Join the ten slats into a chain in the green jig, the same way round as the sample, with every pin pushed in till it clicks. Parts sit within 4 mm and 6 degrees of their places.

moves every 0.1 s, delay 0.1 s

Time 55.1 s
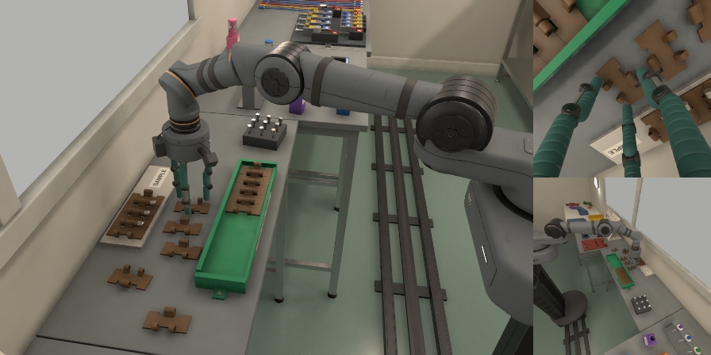C536 R459679466497600501489501401059e512588439

hold
R500500500
hold
hold
R500500500500500500485
hold
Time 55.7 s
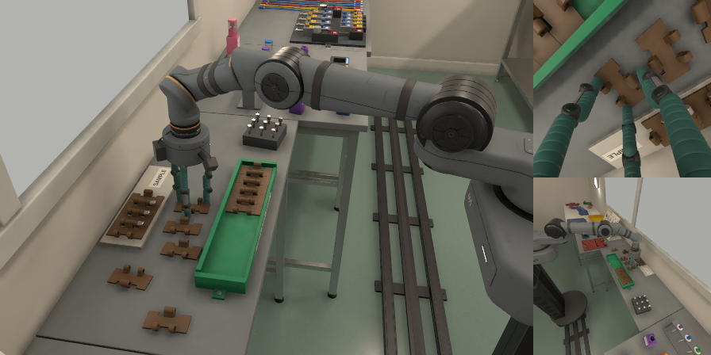C536 R459681466496600502489501401059e512590439

hold
hold
hold
hold
R500500500500500500493
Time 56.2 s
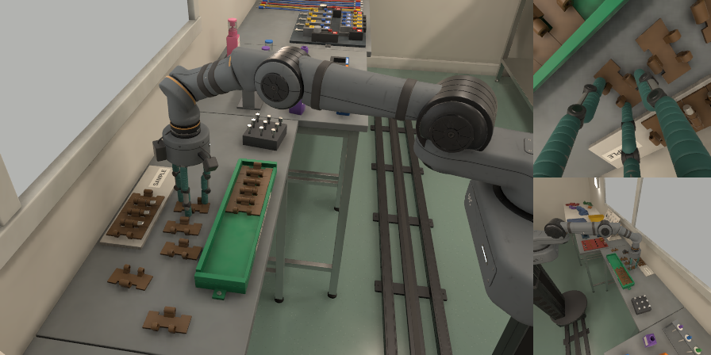C536 R459681466496600502489501401050e512590439

R500500500500500500504
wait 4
R500492500
R500482500
R501473499500501500500
R502470498500504499500
R504479497500514499500
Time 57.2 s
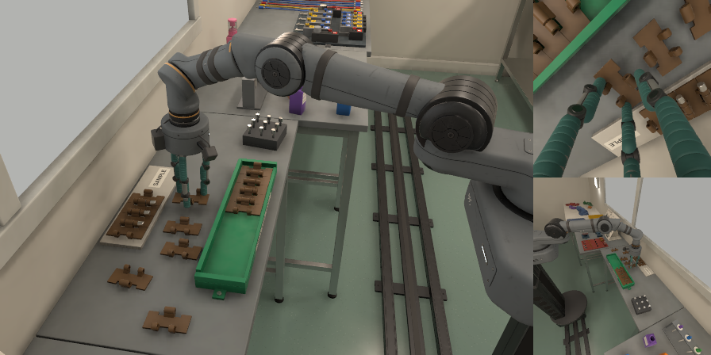C536 R459672466496600502488501401050e512583439

R507492496500525500500
R511499493500536500500
R513500491500544500500
R515500490500547499500
R516501490500547499500
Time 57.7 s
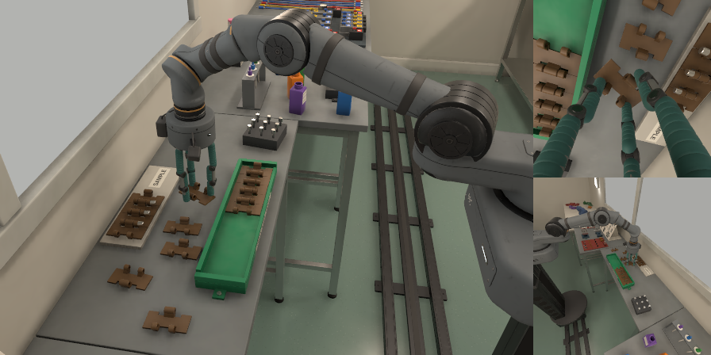C536 R464669462498600503433501426050e513572435

R516501490501547500500
R517500489501547500500
R516500489500547499500
R516501490500547499500e504498487
R516501490500547500500e506497486
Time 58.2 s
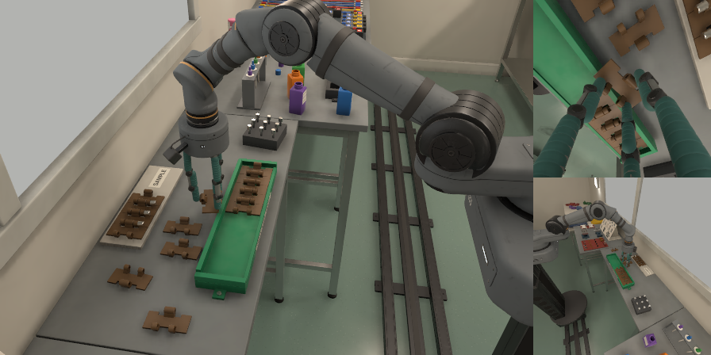C536 R473669457501600504400501506050e515565428

R516500489500548500500e507494489
R516500488500548499500
R516501490500547499500
R516501490500547500500
R516501489500547500500
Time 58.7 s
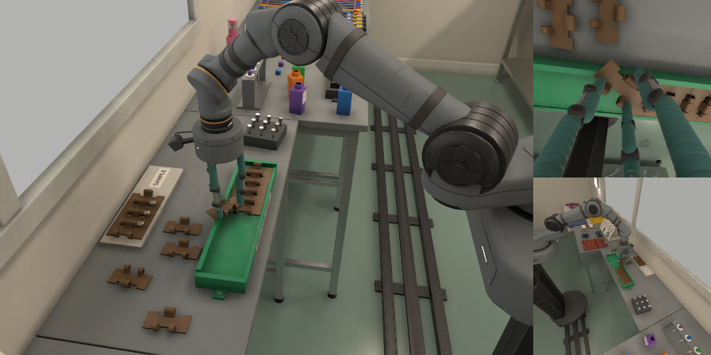C536 R482669451503600501443501582050e519563422

R514500490500546499500
R512500492500542499500
R508501494500532500500
R505500496500520500500
R503500498500509499500
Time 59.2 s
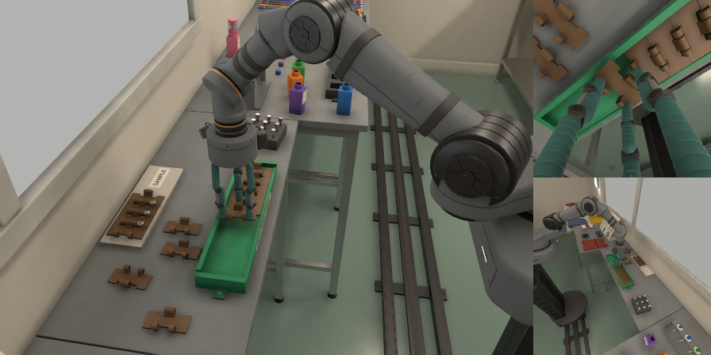C536 R488670447502600499512501599050e523560419

hold
R499500501500500500500
hold
R500500500
R502503502500502501500
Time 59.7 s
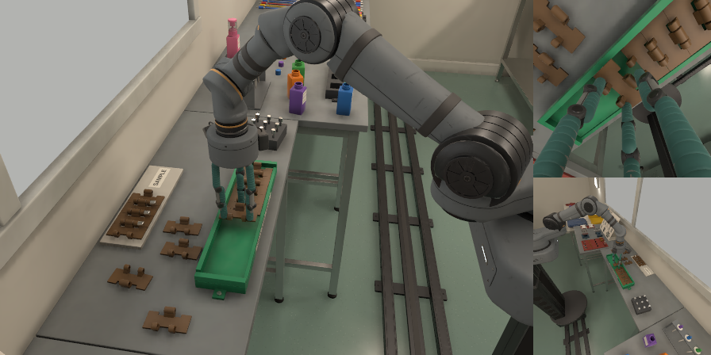C536 R488670447503600499517501599050e523560418

R503507504500503501500
R502509505
R500510505
R499509503
R500507502500500501500
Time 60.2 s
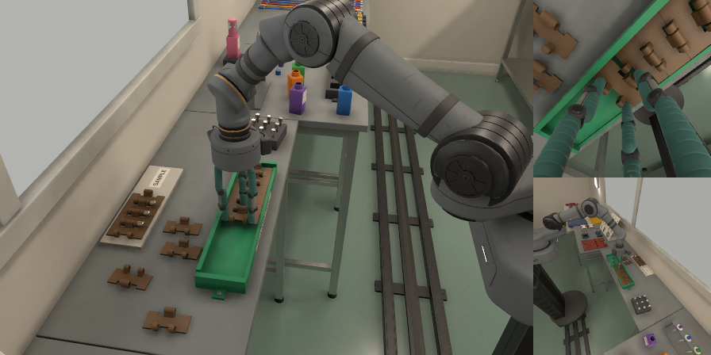C536 R489674449502600499519501598050e523563420

R500504502
R500503502
hold
R500502501
hold
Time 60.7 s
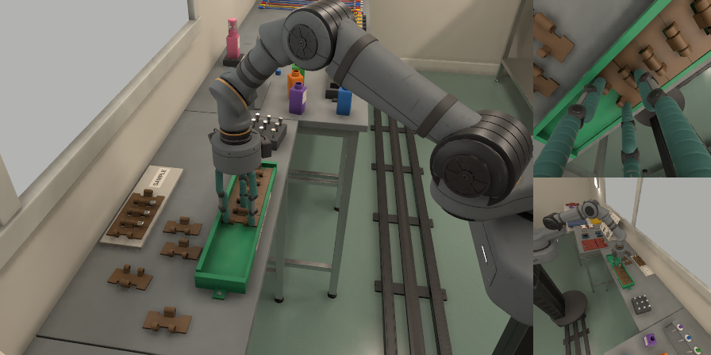C536 R489676449501600498520501598050e523564421

hold
R500501500500500500510
R500501500500500500506
hold
hold
R500496500
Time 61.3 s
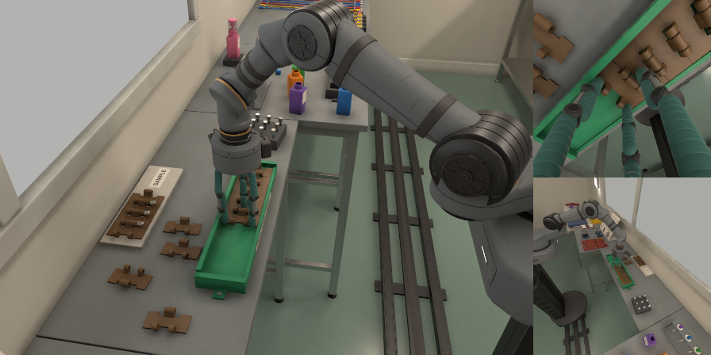C536 R489676450502600498520501598056e523565421

R500488500
R499484500500498500500
R498486500500494500500
R493491500500485500503
R488496499500473500500
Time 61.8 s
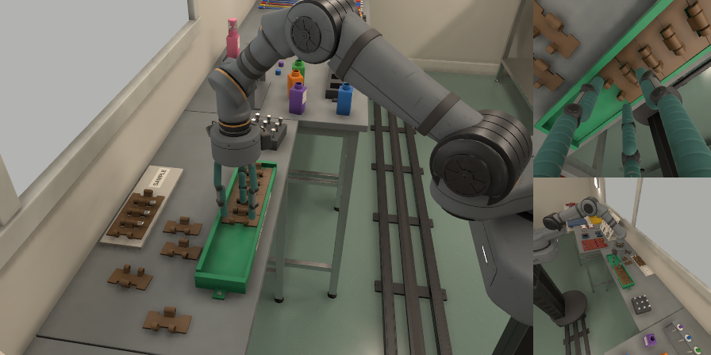C536 R489670450501600499515501599056e524561420

R482500499499464500500
R477501499499458500500
R475502499499456501500
R473501498499455501500
R473501498500454501500
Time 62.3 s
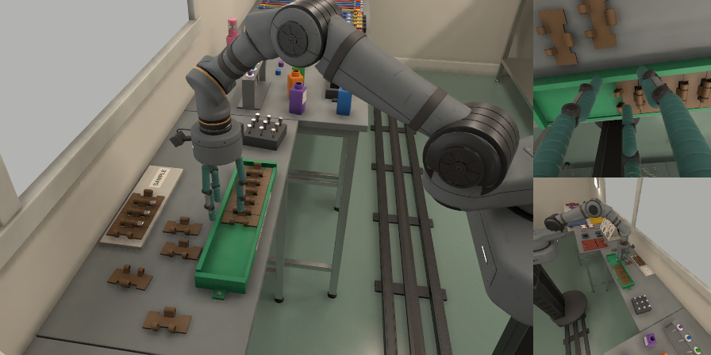C536 R478670449502600499450502587059e518564422

R473501499500455502500
R473501499499455502500
R473501499499455502500
R475501499499456502500
R478501499500458502500
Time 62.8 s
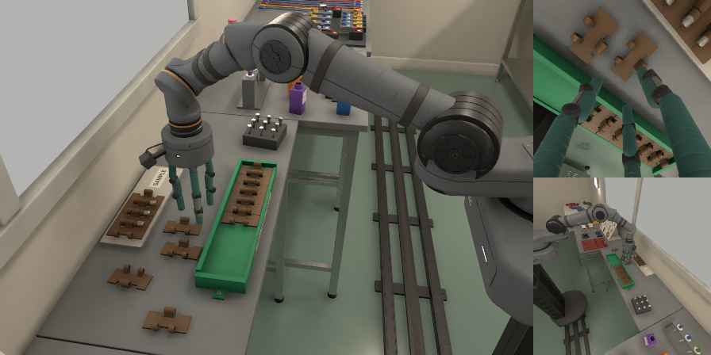C536 R464670448501600500402501518059e511571424

R483501499500465502500
R488501499500475501500
R493500500500486501500
hold
R500500500
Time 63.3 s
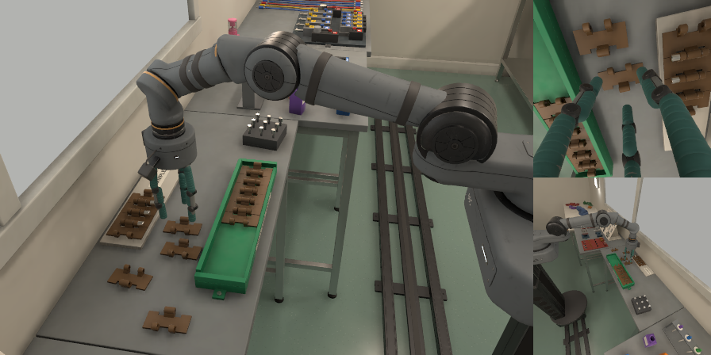C536 R456671447500600500407500463059e508579426

hold
hold
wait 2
R500500501
hold
hold
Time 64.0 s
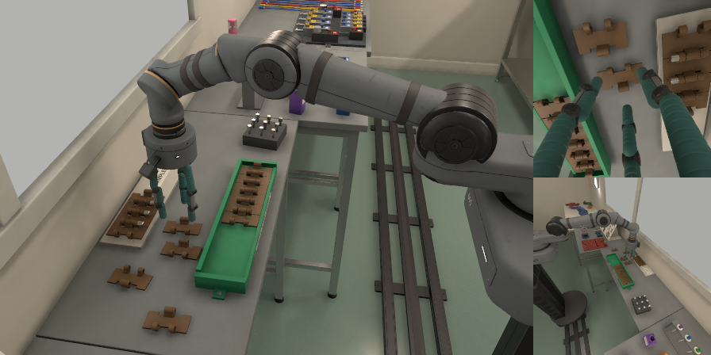C536 R456670448499600500407499463059e508578426

hold
R500505499500500499500
R501512499
R501518500
R501521500
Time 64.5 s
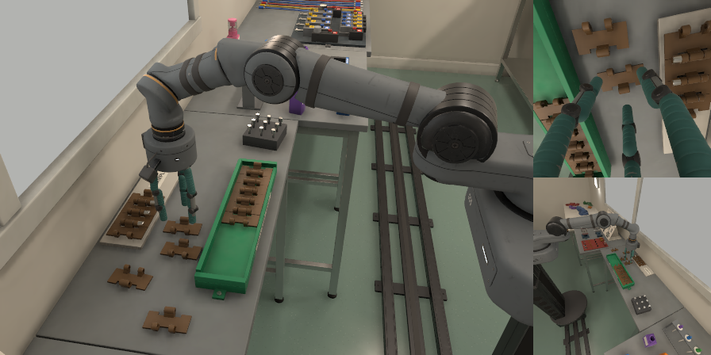C536 R456673447500600500407500462059e508581426

R500518501
R500513501
R499507501
hold
hold
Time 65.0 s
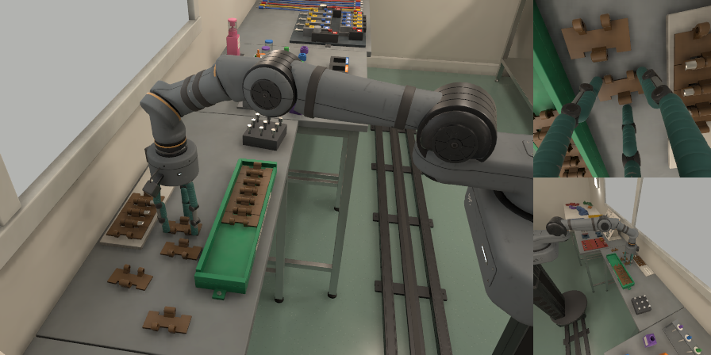C536 R456681448500600500407500462059e507587427

R500500500500500500485
hold
hold
hold
hold
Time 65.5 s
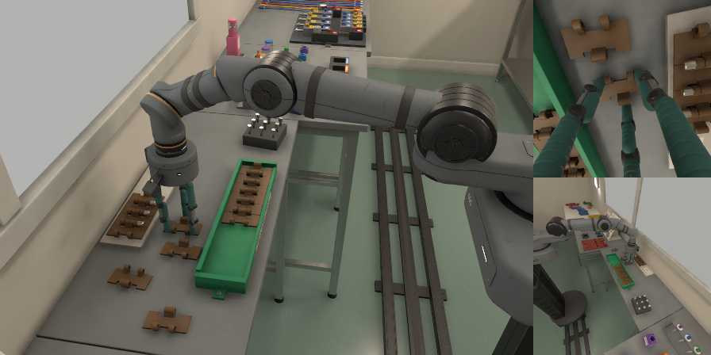C536 R456681448500600500407500462050e507587427

hold
R500500500500500500493
R500500500500500500504
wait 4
R500493500
R500484500
R501474500
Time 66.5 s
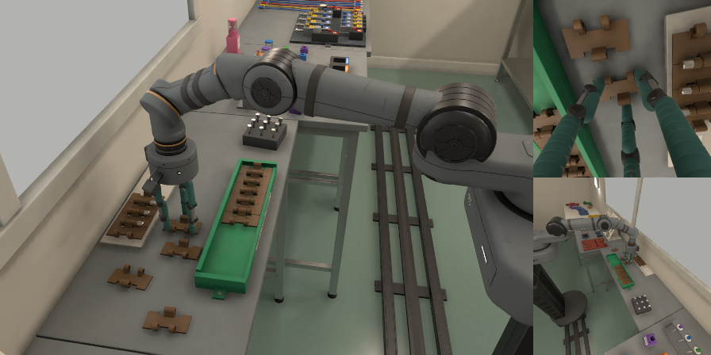C536 R456679448500600500407500462050e507586427

R504470499
R514479495500502499500
R525491491500503499500
R538498487
R547500484
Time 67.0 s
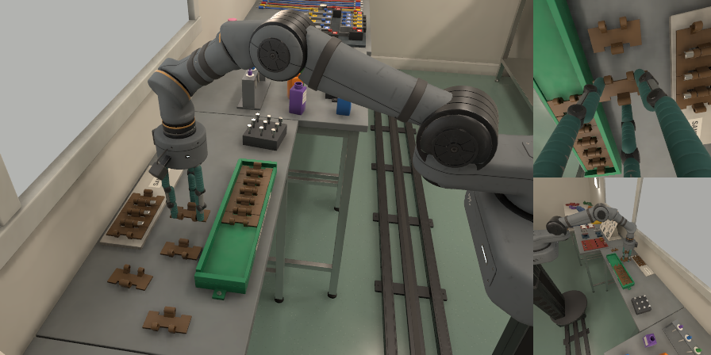C536 R463669445499600500406499465050e510570424

R551502483499501499500
R548503484e518476489
R536503488
R523502492
R511501496
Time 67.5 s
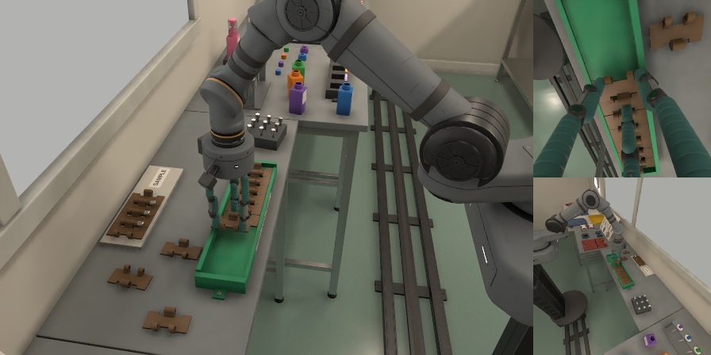C536 R486670438499600500406499466050e520552419

hold
hold
hold
R500503501500499500500
R500507503500498500500
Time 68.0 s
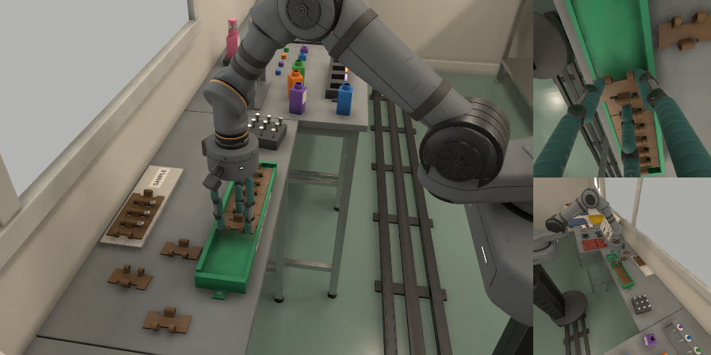C536 R487670437500600500406500466050e521552418

R500510505
R499510505
R499509504
R500506503
R500504502
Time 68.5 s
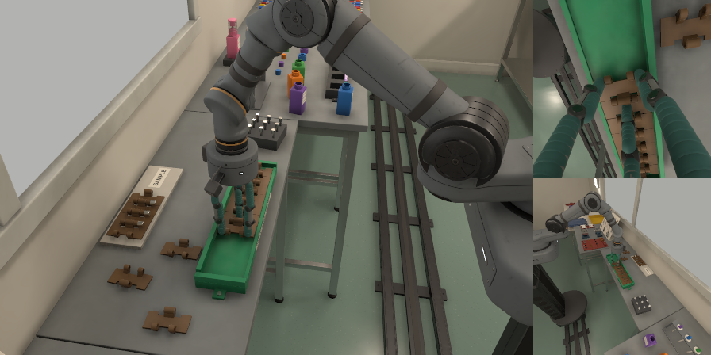C536 R487675439500600499407500464050e519555420

R501503502
hold
R500501500
R500501500
hold
R500501500
hold
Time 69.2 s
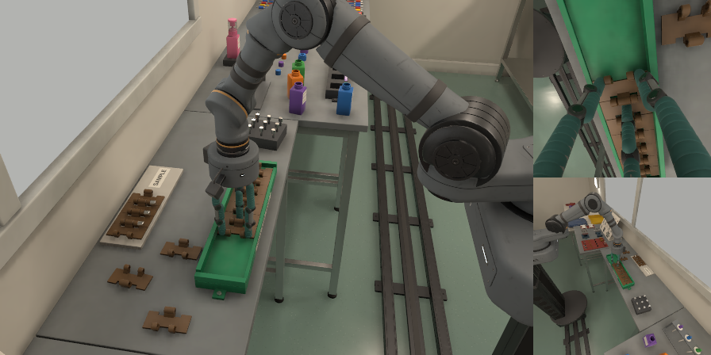C536 R487676440500600500407500464050e519556421

R500501500500500499510
R500501500500500499506
hold
hold
R500499500
R500492500
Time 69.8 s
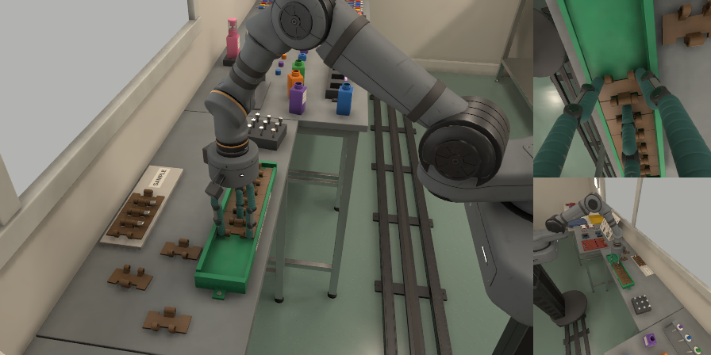C536 R487676440501600500407500464056e519556421

R499485500
R493484498500503500500
R485489494500505500503
R470496489
R456500484500501500500
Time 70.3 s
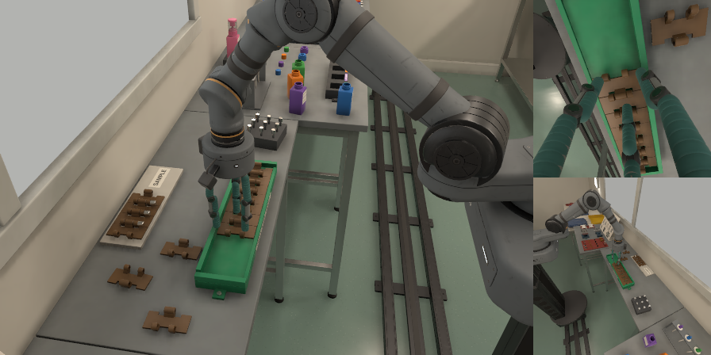C536 R484670439500600500405500468056e519554419

R449502482
R451502482
R462502487
R475501492
R488500497
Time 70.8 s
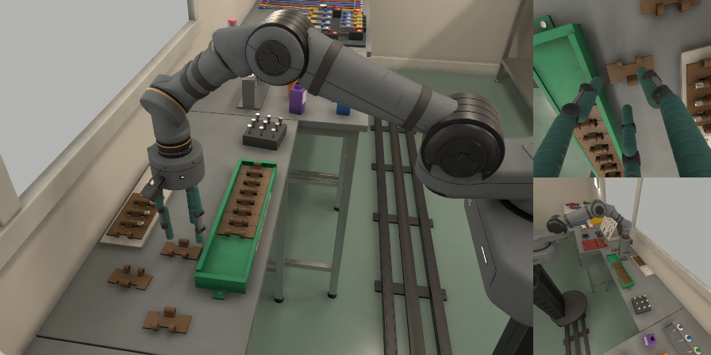C536 R461671430502600500405501469059e508568414

R496500499
hold
hold
R499505500500500501500
R500511500501501501500
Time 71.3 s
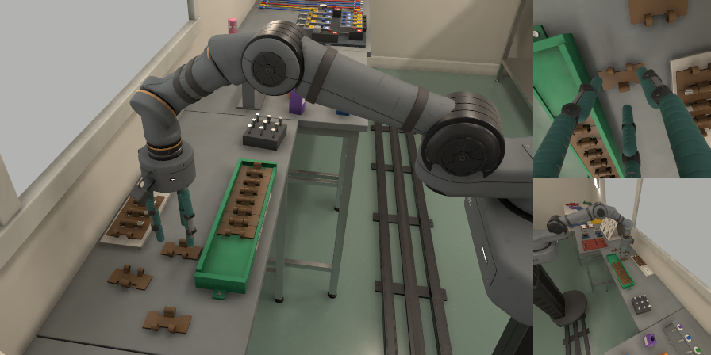C536 R457671429500600500405500469059e507570413

R501518500
R500520500
R500518501
R500513501
R500507501
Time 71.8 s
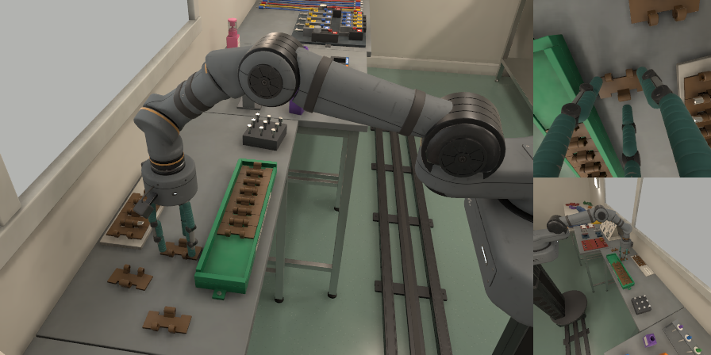C536 R458679429500600501405500469059e506575413

hold
hold
R500500500500500501485
hold
hold
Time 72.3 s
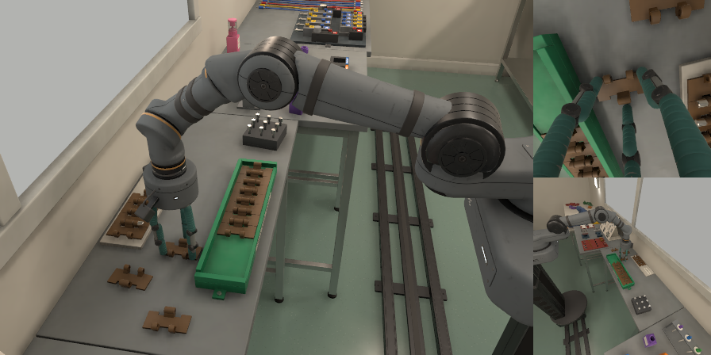C536 R457681430499600501405499470059e506576413

hold
hold
hold
R500500500500500499493
R500500500500500499504
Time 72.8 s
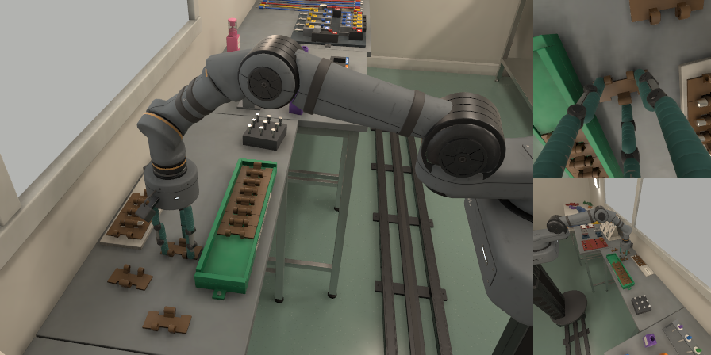C536 R458681430499600501405499470050e506576413

hold
hold
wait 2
R500494500
R500486500
R500476500
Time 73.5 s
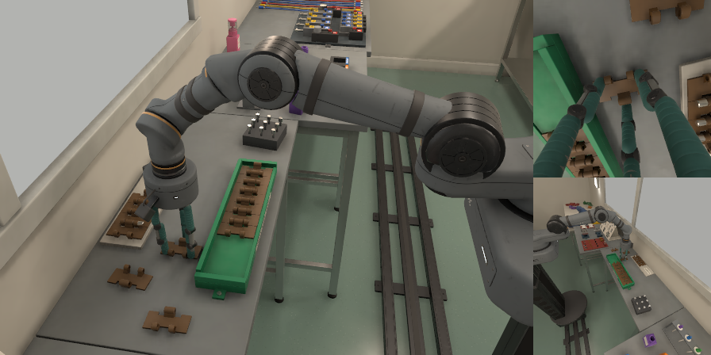C536 R457680430499600501405500470050e506576413

R502471499
R510478499500498500500
R521489499500496500500
R533497498
R542500497
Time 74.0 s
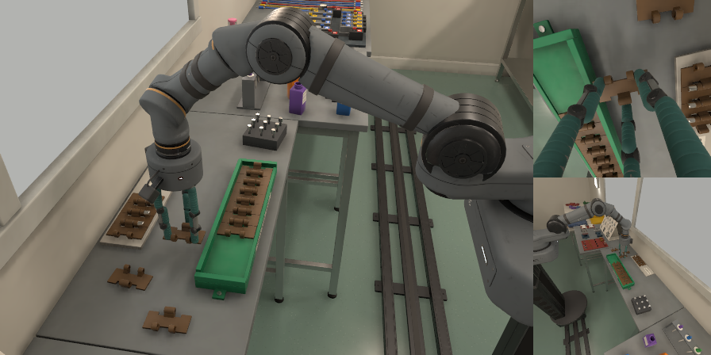C536 R462669429499600501406499467050e510564412

R545502497
R543502497
R533502498
R521502499499499498500
R510501500
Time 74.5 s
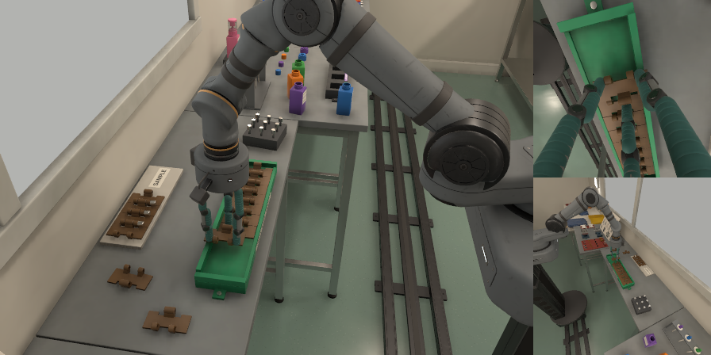C536 R483670428498600501406498466050e519551411

R503500500
hold
hold
R500503501500501500500
R500507503500502500500
